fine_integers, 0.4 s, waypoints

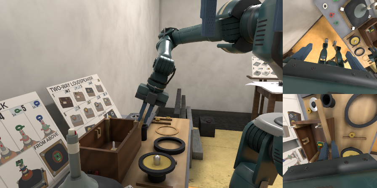R 362 -322 158, 31 -18 -94, -83 44 -35, 11. L 401 114 444, 0 0 -100, 0 -100 0, 110. Base. Camera 630 328 417, -36 -90 -23, -93 38 -1
36230,-32212,15772,-15054,25136,-4659,1084,40123,11357,44440,31413,28,7,11000,0,0,0

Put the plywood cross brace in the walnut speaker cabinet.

39026,-32741,18935,-22809,20673,-3193,0,40132,11351,44442,31414,28,10,11000,-4,4,2
